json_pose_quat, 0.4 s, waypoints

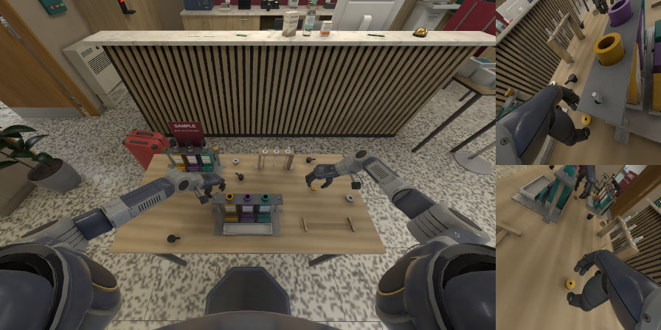R 519 -327 42, 0 1 -100, 26 97 1, 44, tips 15 17 124, 23 76 125, 6 76 125, -9 40 66, -21 39 59. L 481 148 42, 0 0 -100, -71 71 0, 44, tips 15 -17 124, 24 -76 125, 6 -76 125, -10 -40 66, -21 -39 59. Base. Head 0 52. Camera 109 0 725, 61 0 -79, 0 -100 0
{"right": {"position": [0.519, -0.327, 0.042], "rotation": [0.002, -0.132, -0.991, -0.003], "gripper": 0.044, "thumb": [0.015, 0.017, 0.124], "index": [0.023, 0.076, 0.125], "middle": [0.006, 0.076, 0.125], "ring": [-0.009, 0.040, 0.066], "little": [-0.021, 0.039, 0.059]}, "left": {"position": [0.481, 0.148, 0.042], "rotation": [0.000, -0.383, 0.924, 0.000], "gripper": 0.044, "thumb": [0.015, -0.017, 0.124], "index": [0.024, -0.076, 0.125], "middle": [0.006, -0.076, 0.125], "ring": [-0.010, -0.040, 0.066], "little": [-0.021, -0.039, 0.059]}, "base": [0.000, 0.000, 0.000], "head": [0.001, 0.907]}

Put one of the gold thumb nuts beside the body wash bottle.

{"right": {"position": [0.519, -0.327, 0.040], "rotation": [0.001, -0.132, -0.991, -0.001], "index": [0.024, 0.076, 0.125], "middle": [0.006, 0.077, 0.125]}, "left": {"little": [-0.021, -0.039, 0.060]}}
